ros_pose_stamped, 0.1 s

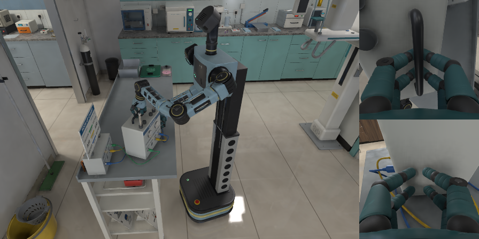R 379 -149 921, 61 75 -24, 78 -63 -1, 10, tips 18 -13 129, 19 13 130, -19 15 131, -19 -15 131. L 506 -64 1113, 20 -16 -97, 75 -61 26, 0, tips 19 4 128, 19 -5 130, -19 -5 129, -19 5 130. Base. Camera 586 1112 1928, -23 -77 -60, -96 30 -1
right_pose: {position: {x: 0.3787, y: -0.1493, z: 0.9210}, orientation: {x: -0.712, y: -0.335, z: -0.556, w: 0.268}}
right_gripper: {position: 0.0096}
right_thumb: {thumb_x: 0.0185, thumb_y: -0.0128, thumb_z: 0.1295}
right_index: {index_x: 0.0186, index_y: 0.0130, index_z: 0.1302}
right_middle: {middle_x: -0.0186, middle_y: 0.0154, middle_z: 0.1310}
right_ring: {ring_x: -0.0186, ring_y: -0.0151, ring_z: 0.1309}
left_pose: {position: {x: 0.5059, y: -0.0641, z: 1.1129}, orientation: {x: 0.895, y: 0.427, z: 0.057, w: 0.117}}
left_gripper: {position: 0.0000}
left_thumb: {thumb_x: 0.0188, thumb_y: 0.0042, thumb_z: 0.1282}
left_index: {index_x: 0.0186, index_y: -0.0052, index_z: 0.1296}
left_middle: {middle_x: -0.0186, middle_y: -0.0046, middle_z: 0.1295}
left_ring: {ring_x: -0.0186, ring_y: 0.0048, ring_z: 0.1298}
base: {forward: 0.0000, left: 0.0000, turn_left: 0.000}

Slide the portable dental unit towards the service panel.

right_pose: {position: {x: 0.3935, y: -0.1233, z: 0.9209}, orientation: {x: -0.717, y: -0.340, z: -0.550, w: 0.261}}
right_gripper: {position: 0.0289}
right_thumb: {thumb_x: 0.0185, thumb_y: -0.0295, thumb_z: 0.1345}
right_index: {index_x: 0.0186, index_y: 0.0157, index_z: 0.1313}
right_middle: {middle_x: -0.0186, middle_y: 0.0157, middle_z: 0.1311}
right_ring: {ring_x: -0.0186, ring_y: -0.0154, ring_z: 0.1310}
left_pose: {position: {x: 0.5136, y: -0.0450, z: 1.1251}, orientation: {x: 0.896, y: 0.425, z: 0.057, w: 0.117}}
left_thumb: {thumb_x: 0.0188, thumb_y: -0.0190, thumb_z: 0.1131}
left_index: {index_x: 0.0186, index_y: 0.0316, index_z: 0.0980}
left_middle: {middle_x: -0.0186, middle_y: 0.0318, middle_z: 0.0981}
left_ring: {ring_x: -0.0186, ring_y: -0.0320, ring_z: 0.0979}
base: {forward: 0.0001, left: 0.0001, turn_left: 0.000}
